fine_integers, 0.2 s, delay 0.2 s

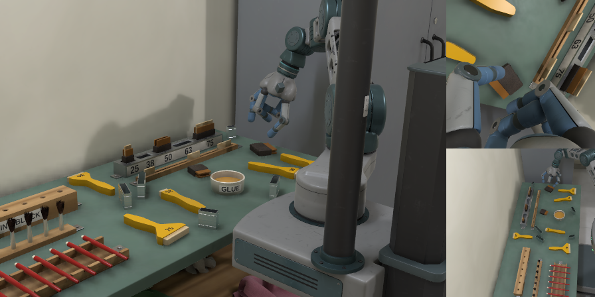R 531 -390 86, 28 27 -92, 94 -25 21, 76, tips 0 -47 158, -15 0 128, 0 47 157, 23 0 97. Base. Camera -534 1012 615, 62 -72 -33, -75 -66 2
53111,-38981,8632,-23809,-18987,-6116,7551,0,-4729,15757,-1506,0,12828,0,4722,15739,2287,0,9668,0,0,0

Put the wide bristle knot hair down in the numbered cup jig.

51608,-42399,5317,-25015,-15345,-4486,7558,0,-4725,15761,-1837,0,12505,0,4729,15732,2363,0,9847,5,0,-2
